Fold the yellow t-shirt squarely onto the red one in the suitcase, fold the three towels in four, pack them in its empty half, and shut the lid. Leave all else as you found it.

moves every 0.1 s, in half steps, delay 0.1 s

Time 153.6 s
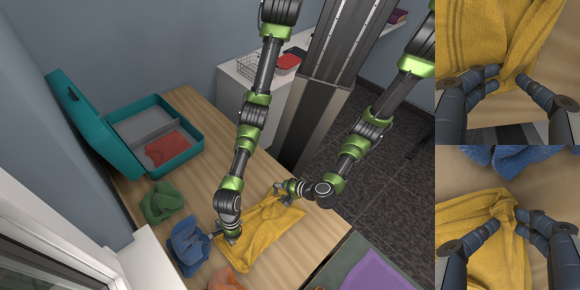C550 R514727327489598514451482585022t500480646i512518647m488518647e539647413 L576725368484596521424474560022t500521646i512481647m488481647e656658409

R513496485483494485500 L513494485479504484500
R517496480489494491500 L516496479485506490500
R520498477494494495500t500501500 L518498476491506492500
R522498474495496496500 L519498472491506495500
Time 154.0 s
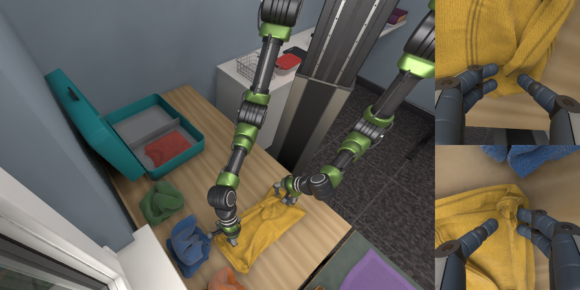C550 R516726324496600505447494584023t500479646i512519647m488519647e539647414 L579724365493599509424488564024t500521646i512480647m488480647e657658409

R524498473497496497500 L522498472493504496500
R524498473 L522498472
R524496476498498499500 L522496472497500497500
R524494476 L521494473
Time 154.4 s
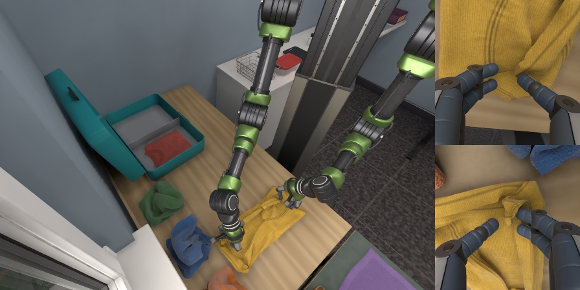C550 R519727319497600504445496583022t500480646i512519647m488519647e539645410 L582724360495600506425492566024t500521646i512480647m488480647e656658408

R521490476 L520492475
R520486480 L517488478
R516480485 L514482481
R514474491 L512476486
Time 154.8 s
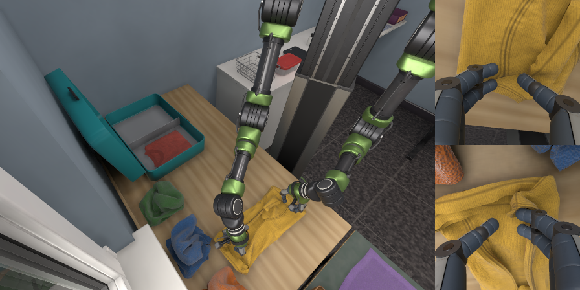C550 R523725315498600503445496583022t500480646i512519647m488519647e540644408 L585723356495600506425493566024t500521646i512480647m488480647e655658408

R510468495 L509472489
R508466497 L507470492
R506470500 L505472494
R506474500 L503476497
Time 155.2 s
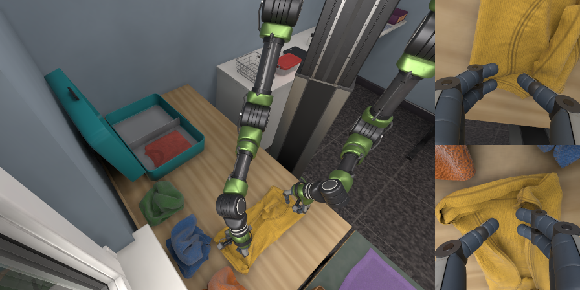C550 R524721314498600503445496583022t500480646i512519647m488519647e540645408 L586718354495600506425493566024t500521646i512480647m488480647e655658407

R503482500 L503484500
hold
L502496501
hold
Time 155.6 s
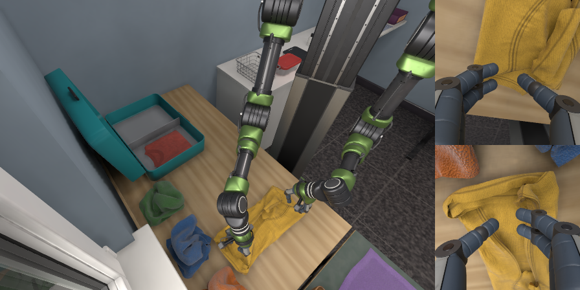C550 R525718314498600503445496583022t500480646i512519647m488519647e541645409 L587716354496600506425493566024t500521646i512480647m488480647e655658408

hold
R512492516500494500500 L504498501500496500500
R522488533500486500500t500499500i500501500m500501500 L507496501498490499500i500499500
R536484550498474499500 L510494501497482497500
R542480561498464499500t500498500 L511492499497474497500t500501500m500499500
